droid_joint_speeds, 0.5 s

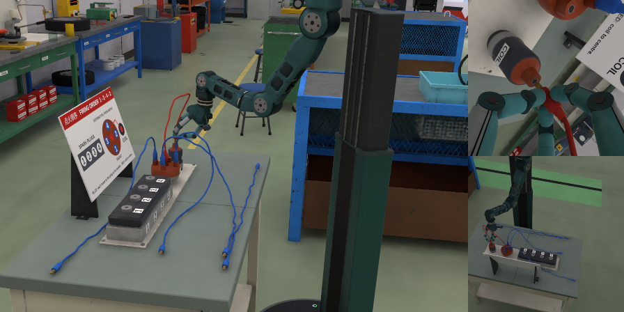R joints 48 25 82 2 -104 -32, 478 -353 1001, 67 -18 -72, 69 -19 69, 11, tips 0 -9 149, 13 7 151, -14 8 151. Torso joints 831. Base. Camera 806 1681 1659, -25 -91 -34, -97 25 3

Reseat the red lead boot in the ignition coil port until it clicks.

[0.00, 0.00, 0.07, 0.00, -0.06, 0.00, 1.00, 0.000, -0.012, 0.007, 0.014, 0.010, 0.014, -0.016, 0.012, 0.014, 0.000, 0.000, 0.000, 0.000]
